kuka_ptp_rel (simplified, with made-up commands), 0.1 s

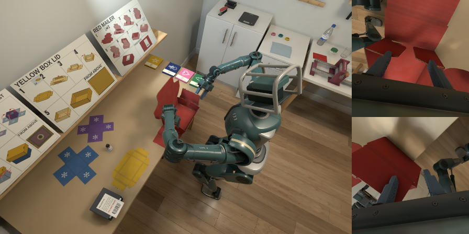R joints 88 74 -98 124 -74 46 -98, 391 -171 889, 17 63 -76, -59 -55 -59, 56. L joints 113 37 -121 104 -67 60 -33, 447 121 885, -2 -21 -98, 100 2 -3, 79. Torso joints 318. Base. Camera 168 716 1957, 22 -51 -83, -88 -48 6

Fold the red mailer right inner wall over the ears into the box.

R: PTP_REL {A1 0.28, A2 -0.85, A3 0.11, A4 -0.17, A5 -0.67, A6 0.61, A7 0.17}
R: GRIP(56.0)
L: PTP_REL {A1 0.04, A2 -0.04, A3 0.01, A4 0.03, A5 -0.01, A6 0.01, A7 0.08}
L: GRIP(79.6)
